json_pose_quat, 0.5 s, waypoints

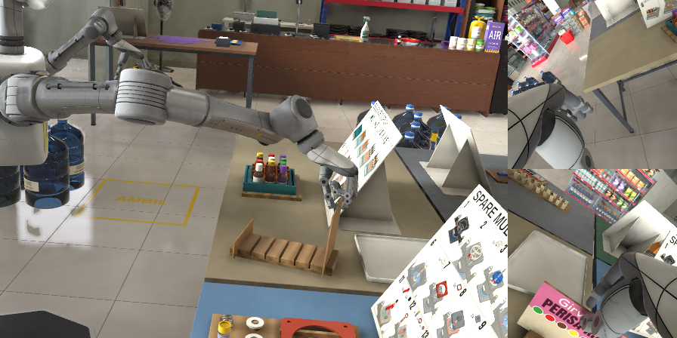R 752 -588 164, 6 -5 -100, 79 -60 8, 4, tips 16 36 134, 17 65 136, 7 47 80, -11 44 71. L 453 499 247, 0 0 -100, -100 0 0, 104, tips 9 10 133, 25 -112 135, 7 -113 135, -11 -113 131. Base. Camera 98 -1680 655, 35 88 -32, 93 -35 7
{"right": {"position": [0.752, -0.588, 0.164], "rotation": [0.037, 0.895, 0.444, 0.018], "gripper": 0.004, "thumb": [0.016, 0.036, 0.134], "index": [0.017, 0.065, 0.136], "middle": [0.007, 0.047, 0.080], "ring": [-0.011, 0.044, 0.071]}, "left": {"position": [0.453, 0.499, 0.247], "rotation": [0.001, 0.707, -0.707, 0.000], "gripper": 0.104, "thumb": [0.009, 0.010, 0.133], "index": [0.025, -0.112, 0.135], "middle": [0.007, -0.113, 0.135], "ring": [-0.011, -0.113, 0.131]}, "base": [0.000, 0.000, 0.000]}

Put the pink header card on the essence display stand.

{"right": {"position": [0.752, -0.587, 0.147], "gripper": 0.000, "thumb": [0.018, 0.044, 0.134], "index": [0.018, 0.055, 0.136], "middle": [0.007, 0.047, 0.081]}}
